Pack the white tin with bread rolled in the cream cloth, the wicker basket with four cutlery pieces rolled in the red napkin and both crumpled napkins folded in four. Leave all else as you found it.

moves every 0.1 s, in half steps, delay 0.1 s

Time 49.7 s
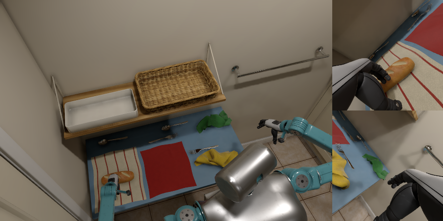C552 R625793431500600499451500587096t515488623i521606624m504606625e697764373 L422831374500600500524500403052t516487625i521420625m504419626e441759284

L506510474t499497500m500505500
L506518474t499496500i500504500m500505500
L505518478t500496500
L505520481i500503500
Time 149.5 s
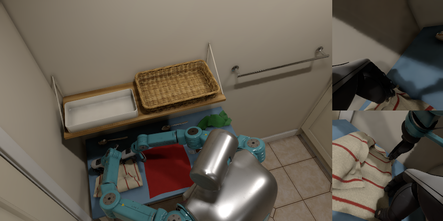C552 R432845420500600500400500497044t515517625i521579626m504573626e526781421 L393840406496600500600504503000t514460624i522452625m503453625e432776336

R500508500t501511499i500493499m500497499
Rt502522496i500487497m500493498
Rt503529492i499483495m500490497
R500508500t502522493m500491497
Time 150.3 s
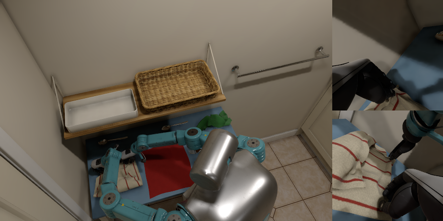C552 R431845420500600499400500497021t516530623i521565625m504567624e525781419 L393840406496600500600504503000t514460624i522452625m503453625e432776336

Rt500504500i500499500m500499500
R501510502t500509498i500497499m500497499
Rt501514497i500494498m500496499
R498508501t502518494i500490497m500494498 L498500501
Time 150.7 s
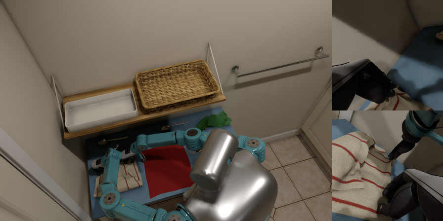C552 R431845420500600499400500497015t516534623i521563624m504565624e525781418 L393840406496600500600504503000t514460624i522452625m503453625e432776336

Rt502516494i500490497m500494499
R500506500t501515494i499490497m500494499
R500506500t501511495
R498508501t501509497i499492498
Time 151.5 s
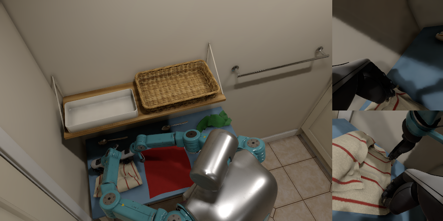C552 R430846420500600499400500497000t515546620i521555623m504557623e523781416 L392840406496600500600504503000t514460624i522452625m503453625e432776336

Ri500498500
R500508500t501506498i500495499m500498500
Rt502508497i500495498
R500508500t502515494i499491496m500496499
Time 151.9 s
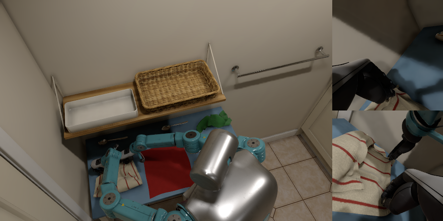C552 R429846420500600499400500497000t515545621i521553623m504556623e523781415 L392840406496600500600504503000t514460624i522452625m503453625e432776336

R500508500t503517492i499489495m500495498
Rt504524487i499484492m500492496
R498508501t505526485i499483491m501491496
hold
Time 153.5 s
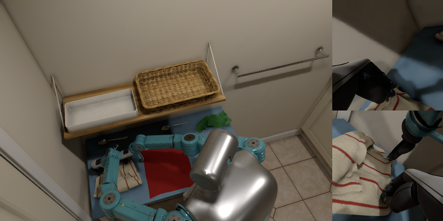C552 R428845419500600499400500497000t514549620i522552623m503555624e520779410 L392840406496600500600504503000t514460624i522452625m503453625e432776336

hold
R503500501 L498498501
R503494501 L498496501
R502486499t506525485i498481490 L498492501
R501480497 L499488498
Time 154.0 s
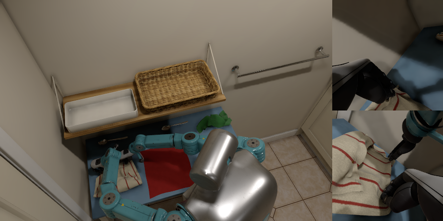C552 R429845420500600499400500497000t514549620i521552624m503555624e522780414 L392840406497600500600503503000t514460624i522452625m503453625e431775336

R502478495 L499486498
R502478492 L497486499
R504474491e508484528 L497484499
R503472489e508482528 L499480498
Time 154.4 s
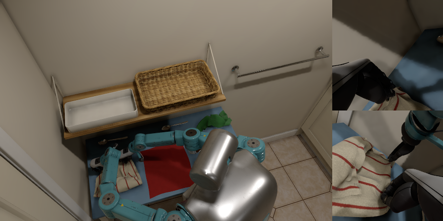C552 R429839418500600500400500497000t514549620i521552624m503555624e524778419 L392836406497600500600503503000t514460624i522452625m503453625e431774335

R504468486503498501500 L502474495503500501500
R505464479504498500500 L502470487505500502500
R508456473507496501500 L506460477511500503500
R511454465511494503500 L511456465514500506500
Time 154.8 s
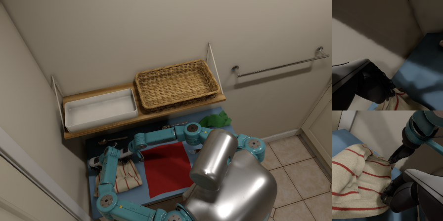C552 R430833415500600502400500496000t514549620i521552624m503555624e525774425 L392831404495600503600504503000t514460624i522452625m503453625e428771329

R513458461511492503500 L513456457517500507500
R514464458511490503500 L514460454520500507500
R514470458508490502500 L516468453519500506500e489486424
R514476458508492502500 L516476453519500506500e494488426
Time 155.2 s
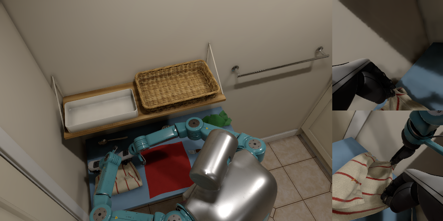C552 R433824407497599510401498490000t514549620i521552624m503555624e527769428 L395822396490598517599509504000t514460624i522453625m503453625e425769313

R515480460507492501500 L516480453519500506500
R514484458506492499500 L516484453519500506500
R512490459504492500500 L514490454519500506500
R512494464505492502500 L513496457517500507500
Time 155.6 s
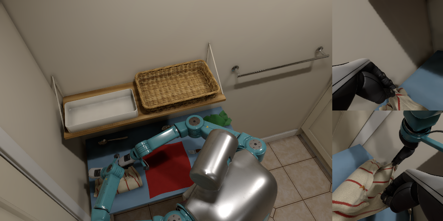C552 R436820398495599515401498484000t514549620i521552624m503555624e526766428 L398817385485594532599514505000t514460624i522453625m503453625e425768298

R513498466505492502500e498510496 L513500461514500506500
R513502468504492500500e496514493 L513504466514500504500
R509508470504494500500 L513508468514500504500
R508508473504494500500 L511510469511500503500
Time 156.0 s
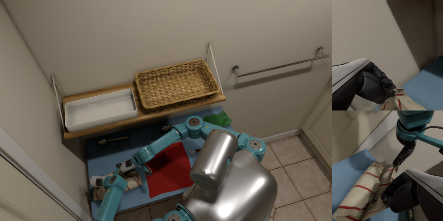C552 R438820392494598518402498479000t514549620i521552624m503555624e526768427 L401817379482590541598517507000t514460624i522453625m503453625e428768288

R509510475504494500500 L510512472511500503500
R508512477504494500500 L508514473511500503500
R507514480504496500500 L507516476508500502500
R507512480504496500500e498516492 L507516478506500503500
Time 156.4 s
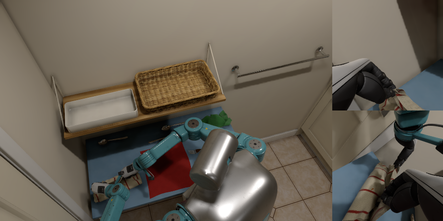C552 R440822387493597521403498475000t514549620i521552624m503555624e525769425 L403820373480586547598519508000t514460624i522453625m503453625e430768281

R505508488 L507510487505500502500
hold
L499500498
hold
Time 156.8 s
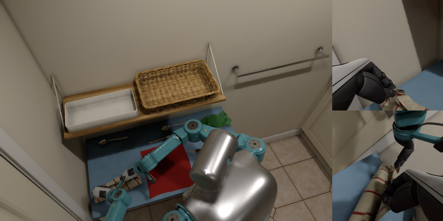C552 R440824385493597523404499473000t514549620i521552624m503555624e525771425 L404821371479584550598519509000t514460624i522453625m503453625e431768279

hold
hold
R502504492503498501500 L502506492503500501500
R505508484503496501500e501516493 L505512484506500503500
R507512478504496503500e500524491 L508516477509500504500
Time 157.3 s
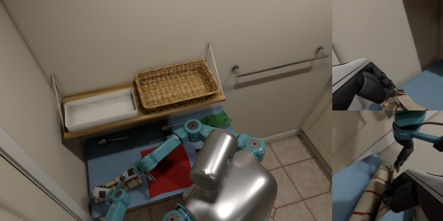C552 R441824384492597524404499472000t514549620i521552624m503555624e525772424 L404822370479583551598519509000t514460624i522453625m503453625e431768277

R507514480505496502500e500522491 L510516476511500503500
R508516477504496500500 L510520476511500503500
R507518476504496500500 L511522474512500505500
R508522477504496500500e501524486 L511526474512500505500
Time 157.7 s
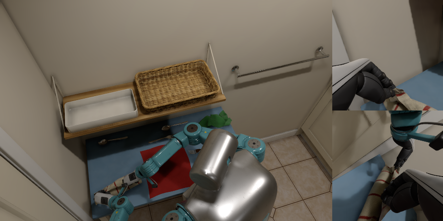C552 R442827379491596526405499470000t514549620i521552624m503555624e524776422 L405826365476579557597522510000t514460624i522453625m503453626e434769272

R508522477503496501500e503534485 L509528475511500503500i496524486
R507522480503498501500e504530486 L507530476508500502500
R507524483503498501500 L507528478508500502500
R506524486 L506526481506500503500
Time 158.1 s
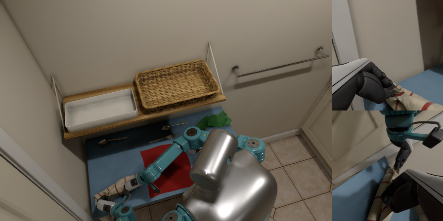C552 R444832375490595528405499468000t514549620i521552624m503555624e525782419 L407831360474574562597523512000t513460624i521453625m503453626e435769270

R504522486e502522487 L505526484506500503500
R503520489e504526486 L505524488505500502500
R502518492500498500500e505524488 L504520491
R503510496 L502512495
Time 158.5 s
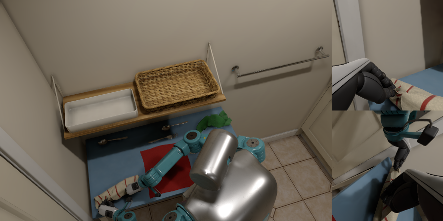C552 R445836372489595529406499467000t514549620i521552624m503555624e526786416 L408836357473570566596524513000t513460624i521453625m503453626e436771269

hold
R500502500
hold
hold
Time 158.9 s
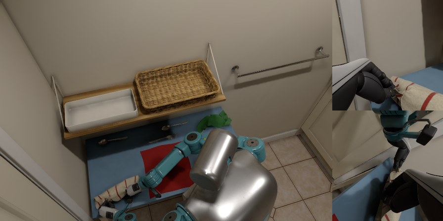C552 R445837372489595529406499466000t514549620i521552624m503555624e526787416 L408837356473571566596524513000t513460624i521453625m503453626e436771269

hold
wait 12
Rt506524487i498482491m502490496 L500502500503500501500t506466482i496523487m502513492
R502502499502502499500t504512494i499490495m502494498 L499504498t504476490i498514493m501507495
R504504498t502496502i499500500m501499500 Lt502495498i499497499m501495498
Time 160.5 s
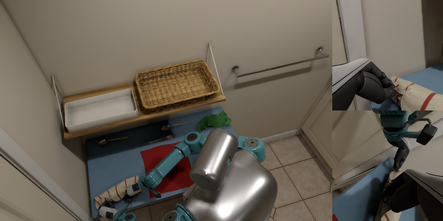C552 R445837372489595529406500467000t514549621i522552624m504556624e526787416 L408838356473570566596525513000t513460624i521453625m503453626e436771269

R504504498t501487504i500506502m500503501 L499502498t502499501i500494501m501494500
Rt500484504i500505501m500504501 L499504498500498500500t503506501i501488501m502490500
R503504501t501486503 L499504498t503505501i500493500m501495500
R504504498t500493501i499504500m500503500 L499504498t502508500i500492499m500493500
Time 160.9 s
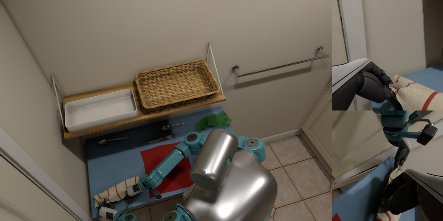C552 R445838372490595530406500467009t515534625i522558625m504559625e526787416 L408838356473570566596524514006t515463624i521442625m505442625e436771270

R505504497t500498500 L498502496t500502500i500498500m500498500
Rt500498499i500504500m500504500 L498502496t500505500i500496500m500496500
R504502500t500499499i500502500m500502500 L498502496t499503500
R506502499t500496500i500505500m500505500 L498502496t500506500i500495500m500495500
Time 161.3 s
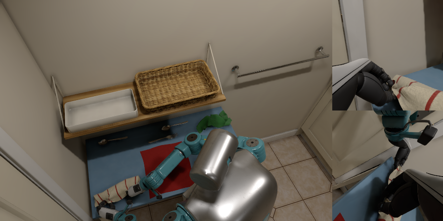C552 R446839371490595529406500467016t515531624i521562625m504563625e526788416 L408839356473570566596524514016t515468624i521438625m505438625e436771269

R508504498t500497500i500503500m500502500 L497502495t500502500i500498500m500498500
R508504498t500494500i500506500m500506500 L494502494t500506500i500495500m500494500
R508502498t500497500i500502500m500502500e506514499 L494502494t500502500i500498500m500497500
R510502497t500494500i500506500m500506500 L497502495t500506500i500494500m500494500
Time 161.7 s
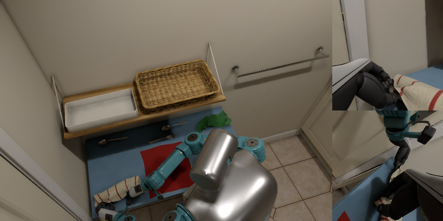C552 R448839371490595530406500467026t515526624i521567625m504568625e527789417 L407839354473570566596524514026t515473624i521433625m504433625e436771269

R512502496t500497500i500503500m500502500 L499500494t500502500i500498500m500498500
R512500496499500498500t500495500i500505500m500505500 L501500493t500505500i500495500m500496500
R512498496t500498500i500502500m500502500 L502498492t500502500i500498500m500498500
R515492494495504498500t500497500i500503500m500503500 L507492487496500497500t500504500i500497500m500497500
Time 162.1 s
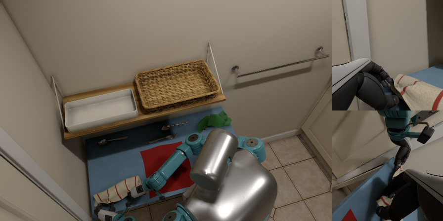C552 R450839370490595529406501467035t515522624i521572625m504572625e528791417 L407839353473570566596525514034t515478624i521428625m504429625e437770268

R519484492487506498500m500502500 L510486481491500496500
R519480492485506497500 L513480482488500495500i500498500m500498500
R518478495485508497500t500498500i500501500m500501500 L513480486486500496500t500502500i500498500m500498500
R515480499485510497500m500501500 L510480493485502497500
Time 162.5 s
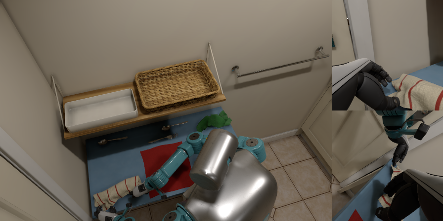C552 R455835368494598519404499473040t515520624i521574625m504574625e530792420 L410835349475576560597522512040t515480624i521426625m504426625e438766264

R513480502486508496500i500501500m500501500 L509478500485504497500t500502500i500498500m500498500
R513482507489508497500e504494516 L507478505483508498500
R511482508492510498500t500499500i500501500m500501500e503488519 L508478507481510499500t500502500i500498500m500498500
R511484508492510498500e502484517 L506478508479514500500
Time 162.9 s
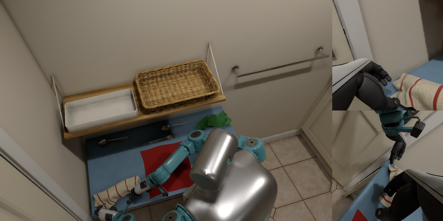C552 R457832369496599512402499478041t515519624i521575625m504575625e531791423 L411832349479583552597522505043t515482624i521424625m504424625e439763262

R509486509492510498500i500501500e502484517 L506478511479518500500t500503500i500498500m500498500
R509486509492510498500e502484517 L505478513478522501500m500498500
R507486510492510498500t501499500i500501500m500501500e501486515 L506478515478524501500i500498500m500498500
R506484511493510499500e501484515 L504478516479524502500t501502500i500498500m500498500
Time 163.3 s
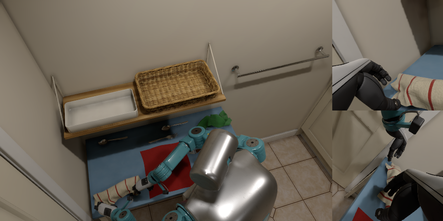C552 R459829371498600506401499486043t515518624i521576625m504576625e532788427 L413827351485590541597522487048t515484624i521422625m504422625e440761261

R506488511495510498500e503484514 L504480516479524502500t501502500i500498500m500498500
R507488512495510498500e504488512 L504480516477524503500t500502500i500498500
R507488512495510498500t500499500e503494510 L503478519477526503500t500502500i500498500m500498500
R505488513495512498500e503492510 L504480520477526503500t500502500i500498500
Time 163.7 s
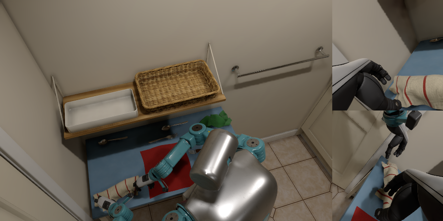C552 R461826373500600502400500493044t515518624i521576625m504576625e533785429 L414823354489596527592520466052t515487624i521420625m504419625e439760262

R503490514497510499500e501488511 L504482520479524502500
R502492508e499488507 L502488512487514500500
R501498502500502500500
hold
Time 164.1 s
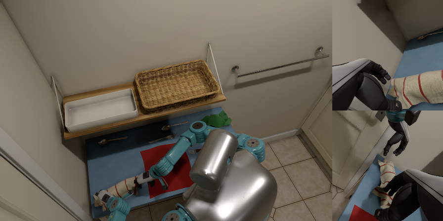C552 R461824375500600501400500498044t515517624i521576625m504576625e533783431 L415821357491598519587516454054t515488624i521418625m504419625e438761265

hold
L499500498
L499500494 B500500497
L498500488501498502500 B500500494
L498500483500496500500 B500500492
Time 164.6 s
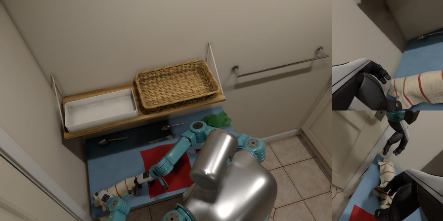C552 R461824375500600501400500499044t515517624i521576625m504576625e534783431 L414820357491598519587517454054t515488624i521418625m504419625e438760265

L496500477500494500500 B500500489
L495500471500494500500 B500500487
L496502465498494501500 B500500484
L497500463500492500500 B500500482
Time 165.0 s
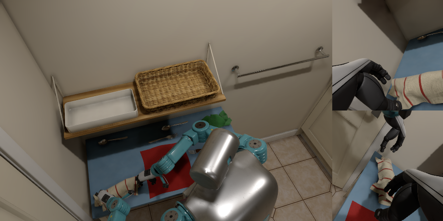C552 R463824379500600501400500503044t515517624i521576625m504576625e538783432 L414821356491598519587517454054t515488624i521418625m504419625e438758265

L494500459500492500500 B500500481
L494500457500492500500 B500500480
L494500454500490500500 B501501478
L495500453500490500500e529488468 B501501477
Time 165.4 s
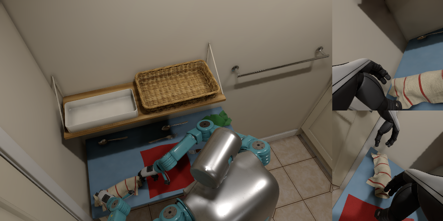C552 R466824385500600501400500509044t515517624i521576625m504576625e544783433 L415820357491598519587517455054t515488624i521418625m504419625e439754267

L492502452500490500500 B500500477
L493500453500490500500 B500500478
L494500452500492500500 B500500478
L493500455499492498500 B500500479
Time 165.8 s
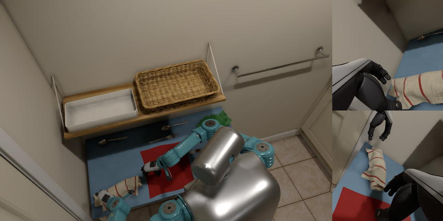C552 R470824391500600501401500516044t515517624i521576625m504576625e551783434 L414821357491598519587517454054t515488624i521418625m504419625e441750268

L494500457499492498500 B500500480
L495500460500492500500 B500500481
L496500464500492500500 B500500483
L496500469500492500500 B500500485
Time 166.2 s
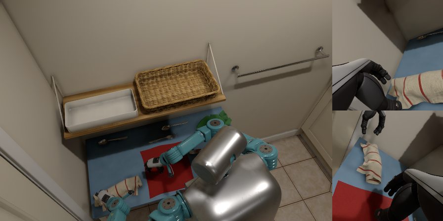C552 R473824396500600501402500521044t515517624i521576625m504576625e557783434 L414821356491598519587517454054t515488624i521418625m504419625e442747269

L496500474 B500500487
L497500479500496500500 B500500490
L496500484 B500500493
L499500490 B500500495
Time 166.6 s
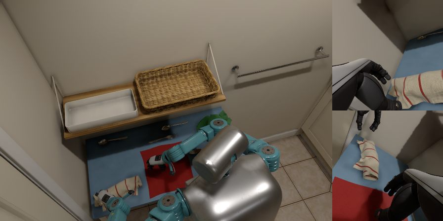C552 R476824399500600501403500525044t515517624i521576625m504576625e560783434 L415821356491598519587517455054t515488624i521418625m504419625e444745270

hold
hold
hold
R507500502500502500500 L501500504499504499500t500502500i500498500m500498500
R517498503500504500500 L503500509497510500500
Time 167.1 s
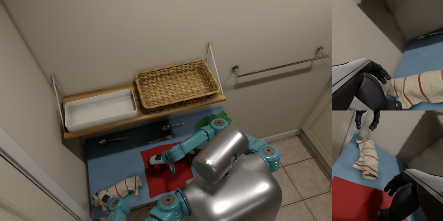C552 R476824399500600501403500525044t515517624i521576625m504576625e561783434 L415821357492598519587516453055t515488624i521418625m504418625e444744271

R521498505500506500500 L503500511496514501500t500503500i500497500m500497500
R521498505500506500500 L504500513496514501500
R524498505500506500500 L504502513496514499500t500504500i500497500m500497500
R525496506500506500500t500501500i500499500m500499500 L504502516496516499500t500502500
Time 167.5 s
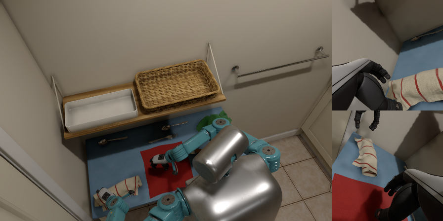C552 R481824400500600501404500530044t515517624i521576625m504576625e564784436 L416821359493598516582515444061t515491624i521415625m504415625e442744272

R527496505500506500500 L505500517494518500500t500504500i500496500m500496500
R530496505499508499500 L505500517494520500500t500502500i500498500m500498500
R531496506499508499500 L505502517493520498500t500505500i500495500m500495500
R532496508500508500500 L505502520494522500500t500502500i500498500m500498500
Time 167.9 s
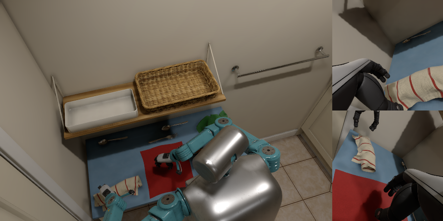C552 R487823402500600500406500534043t515518624i521575625m504576625e568785438 L417821363496599513573512433069t515495624i522411625m504411625e440743275

R532496508500510500500 L505502520494522500500t500506500i500495500m500494500
R534496506500510500500 L505500520493522498500t500503500i500498500m500498500
R534496506500508500500 L505500520493522498500t500506500i500494500m500494500
R534496506500508500500e520496512 L505500520494522500500t500503500i499497500m500497500
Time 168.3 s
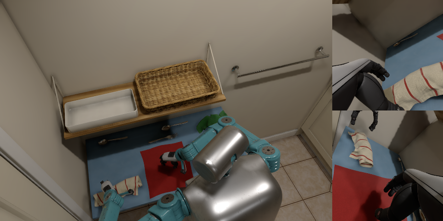C552 R494822403499600500409499541043t515518624i521575625m504576625e572786440 L418821367498600508561508421079t515500624i522406625m504406625e437742278

R532496508500508500500t500501500 L505502517494520500500t500505500i499495500m500494500
R531496506500508500500 L505502517494520500500t500503500m500497500
R528496506499508499500 L505502517494518500500t500505500i500496500m500495500
R527498505499506499500t500499500 L504500516494516500500m500497500
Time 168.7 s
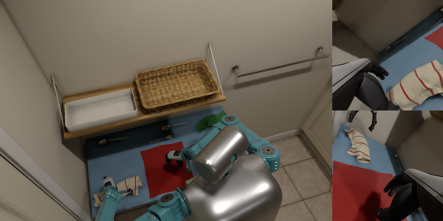C552 R501821404499600500411499546042t515518624i521575625m504576625e576786442 L419822370499600504549504413090t515506624i521400625m504401626e435742282

R524498505501506499500t500504500i500497500m500498500 L504500513494516500500t500503500i500497500m500496500
R523498503501506499500t500501500i500499500m500499500 L504500513496514499500t501502500i500497500m500497500
R521498505500506500500t500503500i500498500m500499500 L504500513497512500500t500502500m500497500
R517498503t500499500i500501500 L504500510497512500500t500502500i500499500
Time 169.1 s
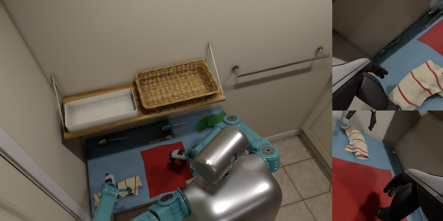C552 R506821405500600500413500550039t516520624i521574625m504574625e579786443 L420822373500600501540501408096t515509624i521397625m504396626e433742284

R510498502500502500500 L503500506
R504500501
hold
hold
hold
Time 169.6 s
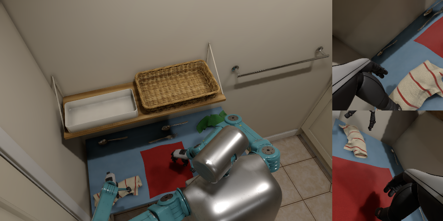C552 R507821406500600500414500551040t515519624i521575625m504574625e580786444 L420822374500600500537500407096t515511623i521396625m504396626e432743285

R497500500 L497500500 B499500499
R494500503 L496500499 B498500497
R489500505500498500500 L493500498500498500500 B495500494
R484500510500496500500 L489500497500496500500 B492501491
R482498510500496500500 L486500497500496500500 B490501489
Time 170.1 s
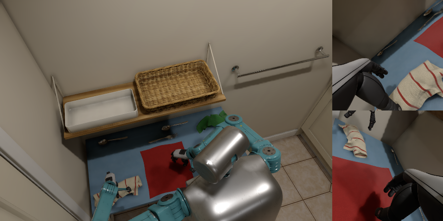C552 R507821406500600500414500551040t515519624i521575625m504574625e583786441 L420822374500600500537500407096t515511623i521396625m504396626e432743285

R477498511500494500500 L482500496500494500500 B488501487
R475500514500494500500 L480500497500494500500 B486501486
R472500517500494500500 L482500496500494500500 B486501485
R471500516500494500500 L480500495500494500500 B486501484
